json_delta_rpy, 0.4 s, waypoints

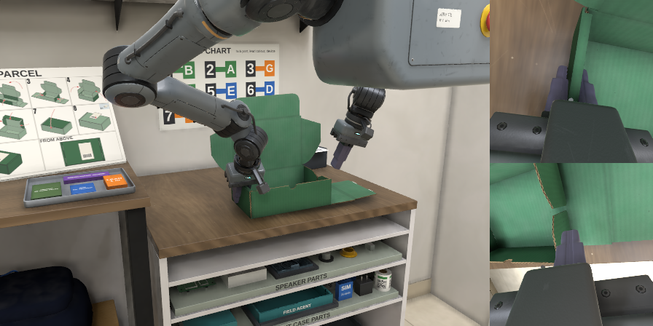R 394 -209 115, 30 22 -93, -17 -94 -28, 0. L 493 54 34, 53 -12 -84, -17 -98 4, 13. Base. Camera -471 575 414, 84 -47 -25, -49 -87 -1

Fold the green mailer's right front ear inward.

{"right": {"position": {"x": -7.6, "y": -92.3, "z": 7.0}, "rotation": {"roll": 3.0, "pitch": -7.9, "yaw": -1.2}}, "left": {"position": {"x": -14.5, "y": 7.1, "z": 0.7}, "rotation": {"roll": -5.1, "pitch": 0.8, "yaw": 2.3}, "grip": 0.00}}
